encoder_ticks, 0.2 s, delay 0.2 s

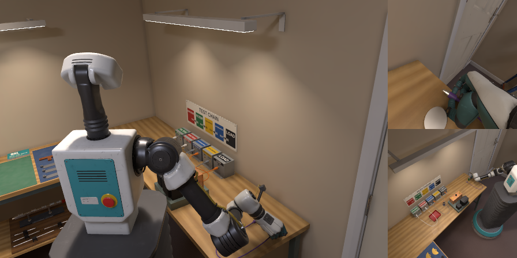R joints -16 35 87 -5 -82 139, 254 -577 17, 26 -18 -95, -57 -82 0, 3, tips 18 34 106, 18 59 108, 7 44 63, -10 42 56, -22 42 51. Torso joints 458. Base. Camera -785 -369 997, 90 10 -41, 8 -99 -6
1861,2447,3039,1991,1111,3632,3,18,34,106,18,59,108,7,44,63,-10,42,56,-22,42,51,458,0,0,2048

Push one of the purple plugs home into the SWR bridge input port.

1860,2449,3040,1993,1111,3632,0,18,38,104,19,52,104,7,44,63,-10,41,57,-22,42,51,458,0,0,2048
